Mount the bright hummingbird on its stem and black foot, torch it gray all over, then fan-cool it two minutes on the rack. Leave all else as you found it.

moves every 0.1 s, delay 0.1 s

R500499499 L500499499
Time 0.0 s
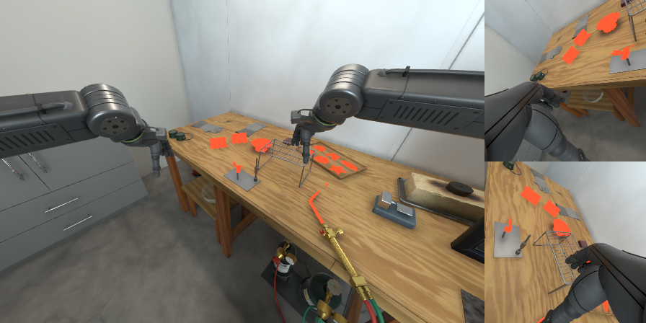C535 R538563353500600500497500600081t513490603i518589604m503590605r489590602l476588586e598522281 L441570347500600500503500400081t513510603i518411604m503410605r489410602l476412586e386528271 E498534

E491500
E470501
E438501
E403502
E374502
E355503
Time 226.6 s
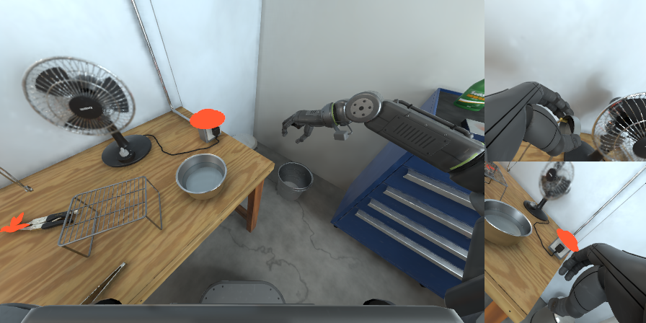C549 R537591354478597514418474551034t512516605i520562605m506563606r492534555l482533550e613563280 L327569322555531577581500442026t512481604i520444606m505442605r491464547l482465543e373581225 E500549

R501477498e500477500 L501476499e500476501
R501486499
hold
hold
hold
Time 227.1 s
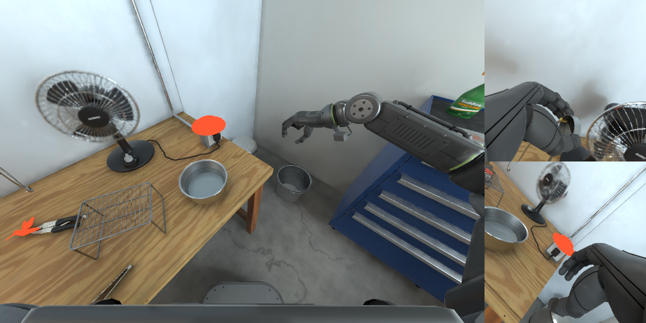C549 R537591354478597514418474551034t512516605i520562605m506563606r492534555l482533550e613564280 L327570322555531577581500442026t512481604i520444606m505442605r491464547l482465543e373582225 E500549

hold
L503498501
L509497510500499500500
L518495524500498500500e499500507
L529492539500496500500e498498510
L539489549501494500500e497496513
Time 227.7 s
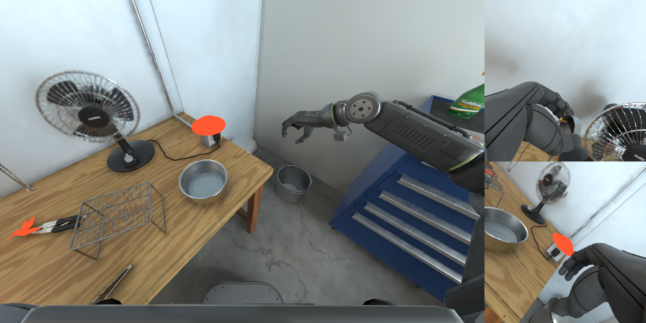C549 R537591354478597514418474551034t512516605i520562605m506563606r492534555l482533550e613564280 L329569325555531578582500442026t512481604i520444606m505442605r491464547l482465543e373581226 E500549

L547486553501493500500e495489513
L553484552501492500500e493481513
L558483549502493499500
L563483546
L570483543
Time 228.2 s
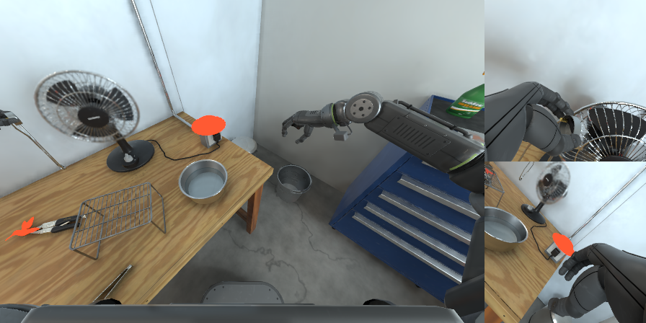C549 R537591354479597514418474551034t512516605i520562605m506563606r492534555l482533550e613564280 L347564347547531583587500451026t512481604i520444606m505442605r491464547l482465543e370575232 E500549

L579484539502501500500e493464523
L588485534502504499500e494458523
L598489527502508499500
L603494518501513499500
L600499508501515499500
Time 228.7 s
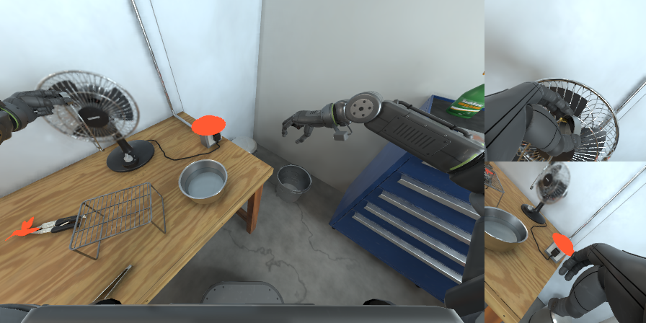C549 R537591354479597514418474551034t512516605i520562605m506563606r492534555l482533550e613564280 L375559360549529582586500449026t512481604i520444606m505442605r491464547l482465543e368563239 E500549

L587503500501516499500
L566505496500513499500
L541504495500509499500
hold
hold
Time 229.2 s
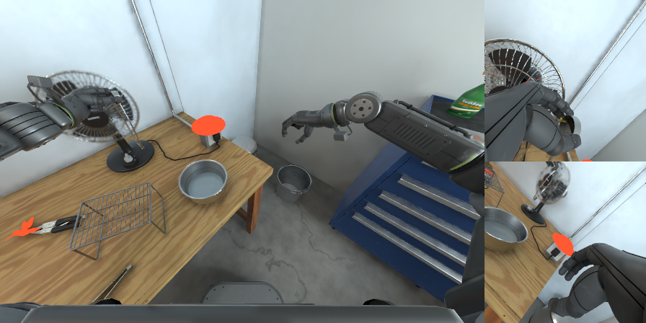C549 R537591354478597514418474551034t512516605i520562605m506563606r492534555l482533550e612564280 L406560362563528573576500435026t512481604i520444606m505442605r491464547l482465543e368552245 E500549

hold
hold
hold
hold
hold
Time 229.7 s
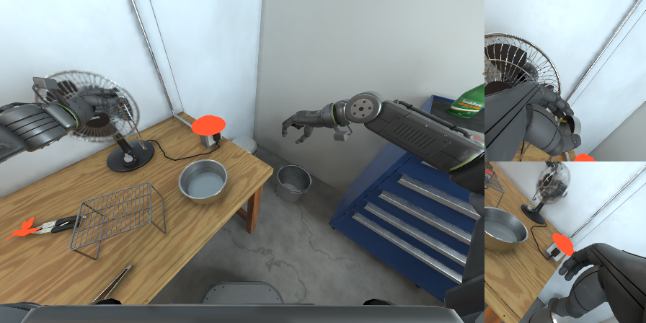C549 R537591354478597514418474551034t512516605i520562605m506563606r492534555l482533550e613564280 L408560362564528572575500433026t512481604i520444606m505442605r491464547l482465543e368552246 E500549

L499498498
hold
hold
L500499498
hold
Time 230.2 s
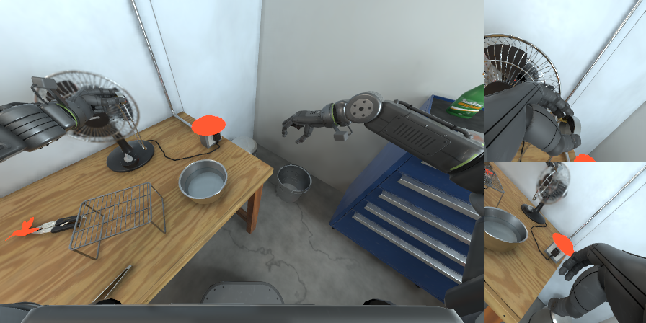C549 R537591354478597514418474551034t512516605i520562605m506563606r492534555l482533550e613564280 L408560362564527572575500433026t512481604i520444606m505442605r491464547l482465543e368552245 E500549

hold
B497500502
B487498508
B473496516
B458494524
B447492529
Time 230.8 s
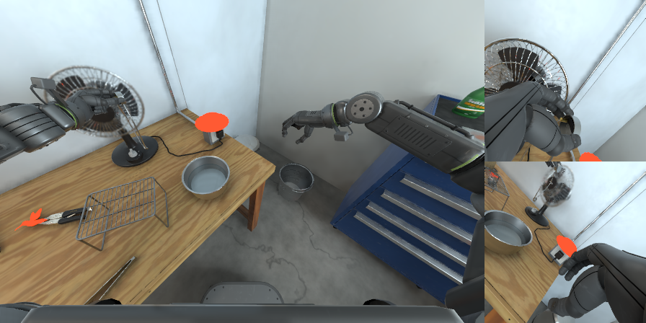C549 R537591353478597513418475551034t512516605i520562605m506563606r492534555l482533550e613563277 L408561360564528572575500433026t512481604i520444606m505442605r491464547l482465543e368553243 E500549

B440491534
B438490536
B440491535
B445491532
B453493527
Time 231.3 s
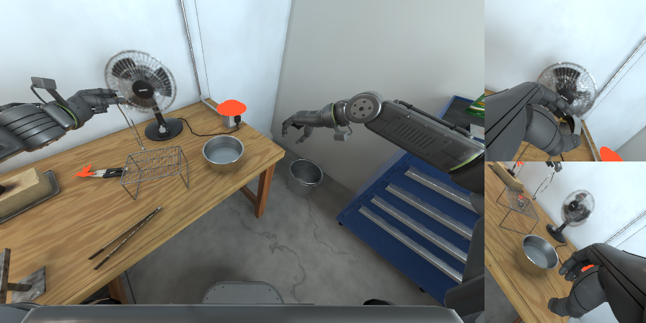C549 R537591354478597514418474551034t512516605i520562605m506563606r492534555l482533550e613564281 L408560362564527572575500433026t512481604i520444606m505442605r491464547l482465543e368552246 E500549

B464495521
B479497512
B492499505
B498503501
B496508500
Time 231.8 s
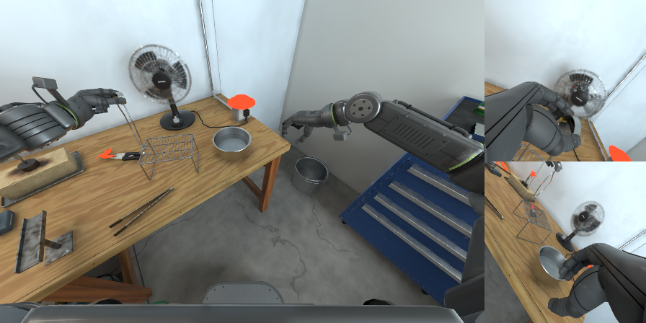C549 R537591355478597514418474551034t512516605i520562605m506563606r492534555l482533550e612564281 L408560362564527572575500433026t512481604i520444606m505442605r491464547l482465543e368552247 E500549

B492512501
B489516501
B486521502
B482525502
B479529503
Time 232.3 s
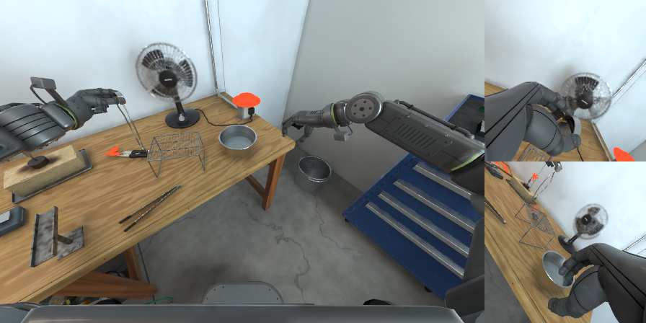C549 R537591354478597514418474551034t512516605i520562605m506563606r492534555l482533550e614564281 L408560361564527572575500434026t512481604i520444606m505442605r491464547l482465543e369553246 E500549

B477532503
B475536504
B473540504
B470544504
B468547505
